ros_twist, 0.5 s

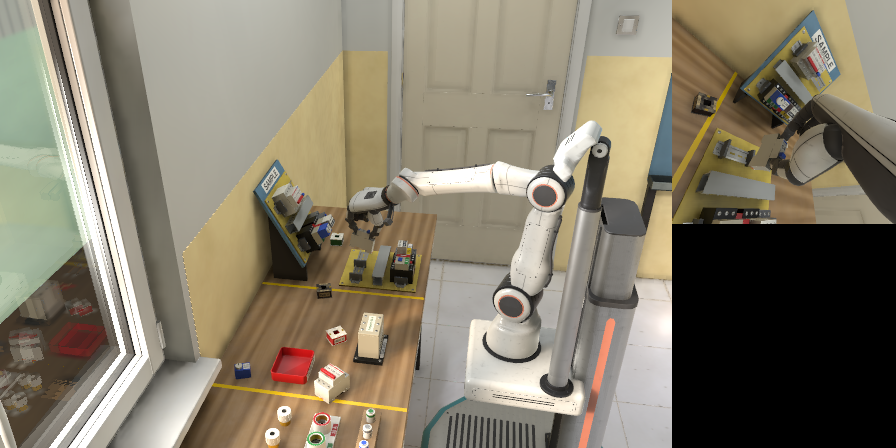R 552 -213 176, 8 -34 -94, 97 -21 16, 22, tips 22 37 176, 22 97 178, 9 64 89, -14 61 79, -31 60 72. Camera 184 1550 1215, 22 -84 -49, -97 -24 -3

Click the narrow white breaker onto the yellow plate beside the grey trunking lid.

twist: {linear: {x: 0.048, y: -0.028, z: -0.106}, angular: {x: -0.17, y: 0.31, z: 0.43}}
gripper: {position: 0.007}
thumb: {thumb_x: 0.000, thumb_y: 0.000, thumb_z: 0.000}
index: {index_x: 0.000, index_y: 0.000, index_z: 0.000}
middle: {middle_x: 0.000, middle_y: 0.000, middle_z: 0.000}
ring: {ring_x: 0.000, ring_y: 0.000, ring_z: 0.000}
little: {little_x: 0.000, little_y: 0.000, little_z: 0.000}
